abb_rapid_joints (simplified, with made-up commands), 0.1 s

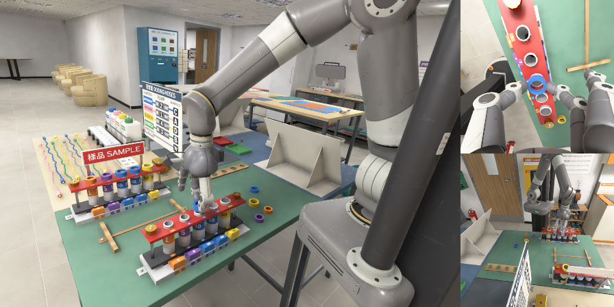R joints -92 21 -39 116 1 57 26, 303 398 956, 0 0 -100, 100 6 0, 33, tips 0 -30 175, 30 98 176, 0 27 177, -30 94 176. Torso joints 725. Base. Camera -275 549 1347, 86 -35 -37, -35 -94 8
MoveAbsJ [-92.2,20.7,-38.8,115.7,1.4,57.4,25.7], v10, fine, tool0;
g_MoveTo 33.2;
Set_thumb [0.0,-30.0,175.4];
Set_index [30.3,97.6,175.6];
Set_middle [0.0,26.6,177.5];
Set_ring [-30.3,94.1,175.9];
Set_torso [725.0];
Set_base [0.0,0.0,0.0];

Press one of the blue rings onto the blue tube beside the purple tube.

MoveAbsJ [-92.0,20.7,-38.6,115.9,1.9,56.9,25.4], v20, fine, tool0;
g_MoveTo 18.8;
Set_thumb [0.0,-16.4,171.4];
Set_index [30.3,97.2,175.8];
Set_middle [0.0,6.7,170.5];
Set_ring [-30.3,94.1,175.8];
Set_base [0.0,0.1,0.0];
